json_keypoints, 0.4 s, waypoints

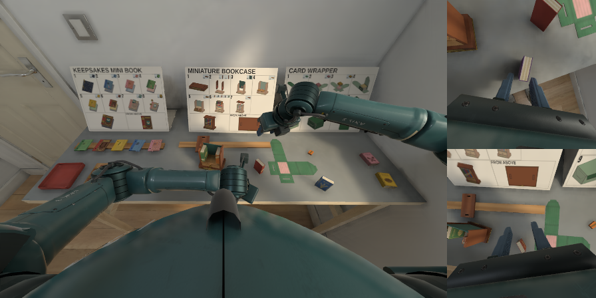R 509 -155 165, 44 13 -89, 27 -96 0, 40. L 338 -63 35, 32 -19 -93, -52 -85 0, 34. Base. Head 0 50. Camera 107 0 540, 65 0 -76, 0 -100 0
{"right": {"points": [455.7, -170.1, 271.9, 500.3, -126.0, 165.3, 516.7, -184.2, 165.2]}, "left": {"points": [299.8, -40.3, 146.6, 324.0, -86.3, 35.1, 352.3, -40.2, 35.4]}, "base": [0.0, 0.0, 0.000], "head": [0.000, 0.868]}

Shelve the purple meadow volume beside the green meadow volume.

{"right": {"points": [455.7, -170.0, 272.0, 500.4, -126.0, 165.3, 516.7, -184.2, 165.2]}, "left": {"points": [300.1, -40.2, 146.7, 331.0, -75.4, 35.3, 346.0, -50.9, 35.4]}}
